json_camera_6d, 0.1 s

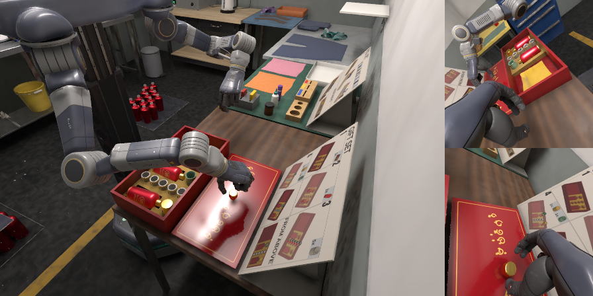R 35 124 716, 0 75 66, 93 -24 27, 46, tips 15 16 124, 23 78 125, 7 77 125, -10 40 66, -21 39 59. L 19 -164 910, 0 75 66, 41 -60 69, 22, tips 15 -28 124, 24 -65 125, 7 -65 125, -10 -40 66, -22 -39 59. Base. Camera 631, 0 -75 -66
{"right": {"position": [0.035, 0.124, 0.716], "rotation": [-0.363, -0.617, 0.699, 0.932, -0.239, 0.273], "gripper": 0.046, "thumb": [0.015, 0.016, 0.124], "index": [0.023, 0.078, 0.125], "middle": [0.007, 0.077, 0.125], "ring": [-0.010, 0.040, 0.066], "little": [-0.021, 0.039, 0.059]}, "left": {"position": [0.019, -0.164, 0.910], "rotation": [-0.914, -0.268, 0.304, 0.406, -0.605, 0.685], "gripper": 0.022, "thumb": [0.015, -0.028, 0.124], "index": [0.024, -0.065, 0.125], "middle": [0.007, -0.065, 0.125], "ring": [-0.010, -0.040, 0.066], "little": [-0.022, -0.039, 0.059]}, "base": [0.000, 0.000, 0.000]}

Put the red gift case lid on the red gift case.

{"right": {"position": [0.035, 0.141, 0.731], "rotation": [-0.362, -0.615, 0.700, 0.932, -0.239, 0.272], "gripper": 0.046, "thumb": [0.015, 0.017, 0.124], "index": [0.023, 0.078, 0.125], "middle": [0.007, 0.077, 0.125], "ring": [-0.010, 0.040, 0.066], "little": [-0.022, 0.040, 0.059]}, "left": {"position": [0.019, -0.164, 0.910], "rotation": [-0.914, -0.268, 0.304, 0.406, -0.605, 0.685], "gripper": 0.022, "thumb": [0.015, -0.028, 0.124], "index": [0.024, -0.065, 0.125], "middle": [0.006, -0.066, 0.125], "ring": [-0.010, -0.040, 0.066], "little": [-0.022, -0.039, 0.059]}, "base": [0.000, 0.000, 0.000]}
